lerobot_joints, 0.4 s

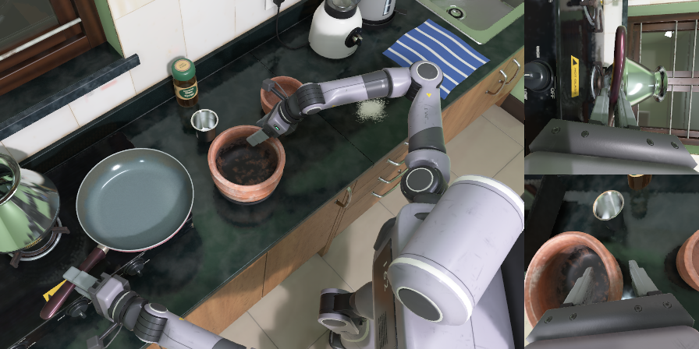R joints 57 97 -56 116 -102 56 46, 440 -476 112, 60 -3 -80, -30 -94 -19, 61. L joints 77 -16 -14 15 -139 10 47, 796 -7 186, 91 -40 -11, 2 -23 97, 16. Torso joints 303. Camera 402 294 1196, 1 -51 -86, -100 -8 3
{"right_j1.pos": 56.7, "right_j2.pos": 97.2, "right_j3.pos": -56.2, "right_j4.pos": 115.9, "right_j5.pos": -102.3, "right_j6.pos": 55.5, "right_j7.pos": 46.2, "right_grip.pos": 65, "left_j1.pos": 77.1, "left_j2.pos": -15.7, "left_j3.pos": -14.1, "left_j4.pos": 14.8, "left_j5.pos": -138.6, "left_j6.pos": 10.1, "left_j7.pos": 46.7, "left_grip.pos": 17, "t1.pos": 302.8}

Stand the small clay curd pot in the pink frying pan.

{"right_j1.pos": 59.6, "right_j2.pos": 105.9, "right_j3.pos": -53.2, "right_j4.pos": 117.6, "right_j5.pos": -97.0, "right_j6.pos": 58.0, "right_j7.pos": 44.9, "right_grip.pos": 65, "left_j1.pos": 77.2, "left_j2.pos": -15.6, "left_j3.pos": -14.0, "left_j4.pos": 14.8, "left_j5.pos": -138.7, "left_j6.pos": 10.3, "left_j7.pos": 46.9, "left_grip.pos": 0, "t1.pos": 302.7}
